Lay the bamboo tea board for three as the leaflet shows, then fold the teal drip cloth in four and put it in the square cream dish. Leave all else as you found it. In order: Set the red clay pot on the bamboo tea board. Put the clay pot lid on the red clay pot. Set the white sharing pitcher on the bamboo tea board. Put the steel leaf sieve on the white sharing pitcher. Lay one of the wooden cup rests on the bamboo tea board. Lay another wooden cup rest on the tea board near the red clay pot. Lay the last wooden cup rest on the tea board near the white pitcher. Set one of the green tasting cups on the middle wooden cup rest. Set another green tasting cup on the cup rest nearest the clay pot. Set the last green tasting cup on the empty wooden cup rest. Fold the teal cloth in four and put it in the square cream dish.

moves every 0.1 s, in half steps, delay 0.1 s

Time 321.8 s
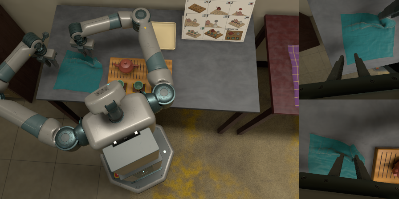C572 R400846437500600500598500482036e484780453 L354831414500600500598500482036e307779345

R493504503500506500500 L524546434500498500500e483518465
R484512506500512500500 L536562416e480530458
R471522515500522500500 L555576412500496500500
R460534521500530500500 L574586420
R454538527500534500500 L592584441498496499500
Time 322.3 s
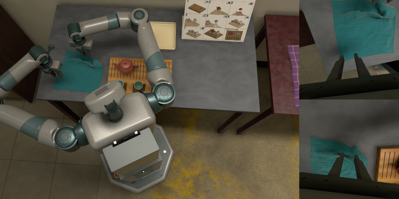C572 R397848439500600500597500475036e482780453 L360842400499600501599501483036e304783339

R454538527500534500500 L599578462
R461530522502528501500 L588562479
R473522516502522501500 L570544488500498500500
R485512509 L543524492
hold
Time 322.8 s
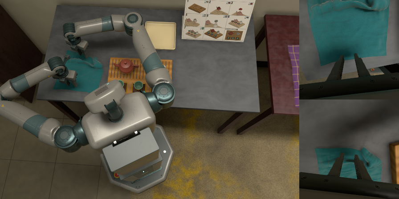C572 R389855444501600500589499455036e473785450 L378857394499600500599501485036e308793347

L509502497
L506500499
hold
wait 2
R501512498 L501510498
R501526498499502502500 L501524498
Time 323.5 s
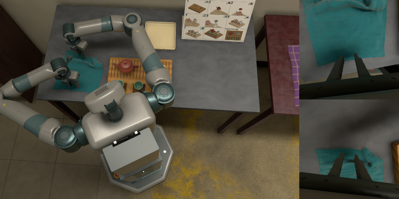C572 R388856444500600500589500454036e473785450 L379857393500600500599500485036e308794347

R501542498 L500536500e497520493
R501546498 L500538500e497520493
R504542498 L501532498e499518494
R504530498 L504524498500500500500e499514497
R502516501502496501500 L503514499
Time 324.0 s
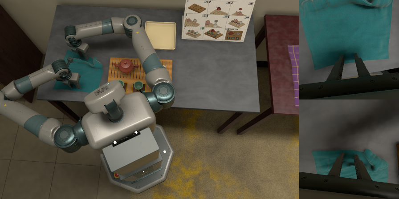C572 R388863444500600499589500454036e473790450 L378863393500600500599500485036e308797347

R501508506502492501500
R500504507500488500500
R501504510500486500500
R501504510500486500500
R501504510500486500500
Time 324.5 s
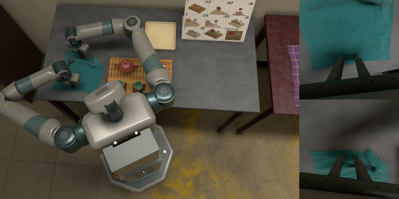C572 R388865445500600500591500459036e473791449 L378865393500600500599500485036e308797347

R500504512500486500500
R501504510500486500500
R501504510500486500500
R502504511499488502500
R502504511499488502500
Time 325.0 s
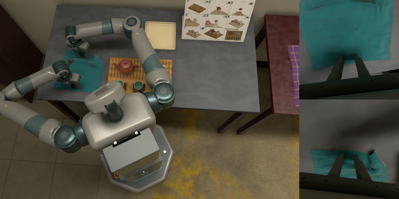C572 R387865447500600500595500467036e472791449 L378865393500600500599500485036e308797347

R501504513500486500500
R501504510500486500500
R501504510500486500500
R501504510500486500500
R502504511500486500500
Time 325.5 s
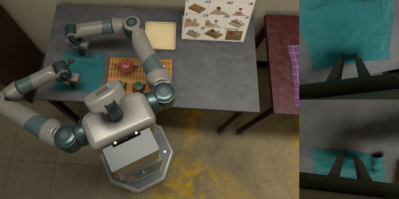C572 R387865449500600500597500477036e472791449 L378865393500600500599500485036e308797347

R502504511500488500500
R501504510500488500500
hold
R502504504
hold
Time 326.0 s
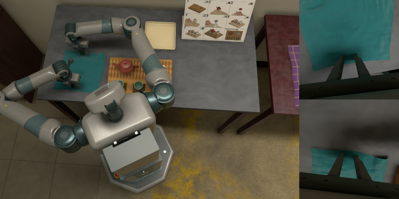C572 R387865451500600500599500485036e472791449 L378865393500600500599500485036e308797347

R503504502500500500490 L503504499500500500490
R503506502500500500490 L503504499500500500490
R503506499500500500492 L503504499500500500492
hold
hold
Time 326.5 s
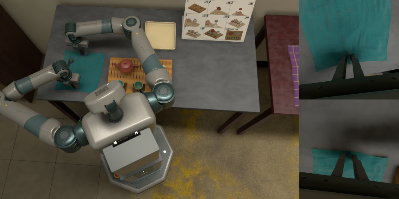C572 R387865451500600500599500485026e472791449 L378865393500600500599500485018e308797347

hold
R504506501500500500491 L501504498500500500491
R504504501500500500491 L501504498500500500491
R504504501500500500495 L501502498500500500495
R504502501500500500495e500498500
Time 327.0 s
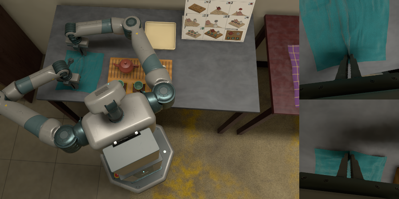C572 R387865451499600500599501485006e472791449 L378865393500600500599500485002e308797347

Re500494500
L500500500
R503502499
hold
hold
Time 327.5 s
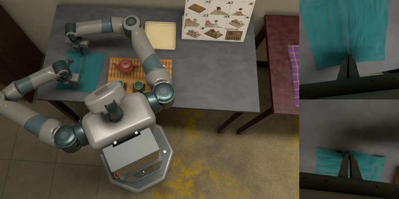C572 R387864451499600500599501485005e472790449 L378865393500600500599500485002e308797347

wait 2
R503492499 L501490498
R503480499 L501478498
R503456499500500500490 L501454498
R500430500 L498430499
R492404502 L491406499
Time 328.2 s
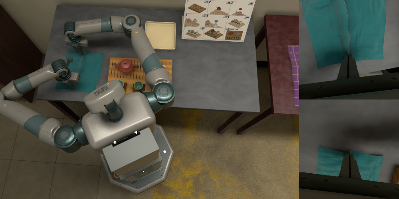C572 R387861451500600500599500485002e472789449 L378861393500600500599500485002e308796347

R482390502 L480390501
R466384504 L466386504
R455386506 L453388505
R445394507e433440463 L443394506e483440465
R442402508e429442458 L441402506e485444461
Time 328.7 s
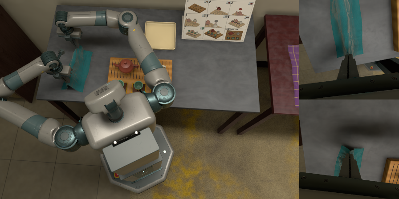C572 R379837452500600500599500485002e465775446 L371838395500600500599500485002e305782342

R451420506 L449420505
R462440506 L463440505
R479464503 L479464503
hold
hold
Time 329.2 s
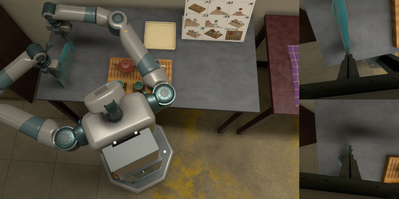C572 R372826453500600500599500485002e456768440 L363826396500600500599500485002e304775338

hold
hold
R503498499
hold
L504500498
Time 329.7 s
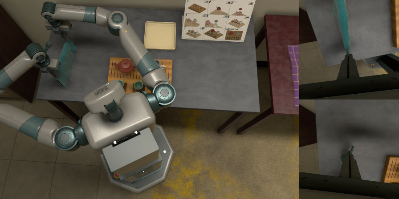C572 R372826453500600500599500485002e456768440 L363826396500600500599500485002e304775338

hold
hold
L502498497
hold
hold
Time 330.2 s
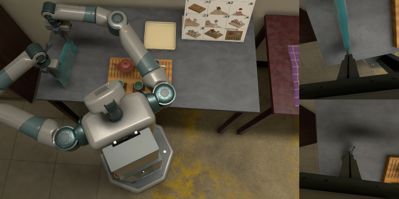C572 R372826453500600500599500485002e456768440 L363826396500600500599500485002e304775338

hold
hold
hold
hold
hold
